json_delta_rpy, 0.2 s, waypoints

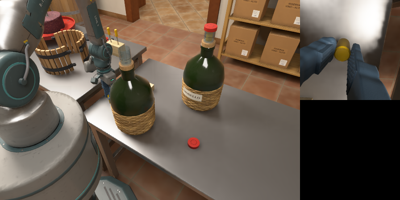R 336 280 50, -7 -1 -100, -17 98 0, 22. Camera 140 -505 745, 35 63 -69, 85 -53 -6

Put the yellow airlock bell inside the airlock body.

{"arm": {"position": {"x": 0.4, "y": -1.3, "z": 27.7}, "grip": 0.20}}
